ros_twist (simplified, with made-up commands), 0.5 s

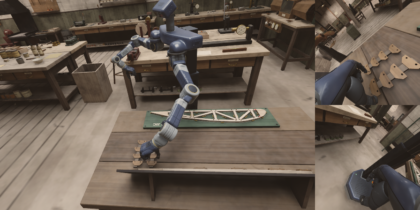R 335 -340 90, 0 0 -100, -99 16 0, 26, tips 15 18 124, 15 76 125, 7 43 74, -10 40 66, -22 39 60. L 453 629 60, 0 0 -100, -89 45 0, 48, tips 15 -4 124, 15 -90 125, 6 -44 74, -10 -40 66, -21 -39 60. Base. Camera 532 1207 807, -21 -79 -58, -94 33 -10

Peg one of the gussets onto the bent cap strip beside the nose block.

right_twist: {linear: {x: 0.000, y: 0.000, z: 0.000}, angular: {x: 0.00, y: 0.00, z: 0.00}}
right_gripper: {position: 0.026}
right_thumb: {thumb_x: 0.000, thumb_y: 0.000, thumb_z: 0.000}
right_index: {index_x: 0.000, index_y: 0.000, index_z: 0.000}
right_middle: {middle_x: 0.000, middle_y: 0.000, middle_z: 0.000}
right_ring: {ring_x: 0.000, ring_y: 0.000, ring_z: 0.000}
right_little: {little_x: 0.000, little_y: 0.000, little_z: 0.000}
left_twist: {linear: {x: -0.003, y: 0.005, z: -0.022}, angular: {x: -0.01, y: 0.00, z: 0.02}}
left_gripper: {position: 0.048}
left_thumb: {thumb_x: 0.000, thumb_y: 0.000, thumb_z: 0.000}
left_index: {index_x: 0.000, index_y: 0.000, index_z: 0.000}
left_middle: {middle_x: 0.000, middle_y: 0.000, middle_z: 0.000}
left_ring: {ring_x: 0.000, ring_y: 0.000, ring_z: 0.000}
left_little: {little_x: 0.000, little_y: 0.000, little_z: 0.000}
cmd_vel: {linear: {x: 0.000, y: 0.000}, angular: {z: 0.000}}
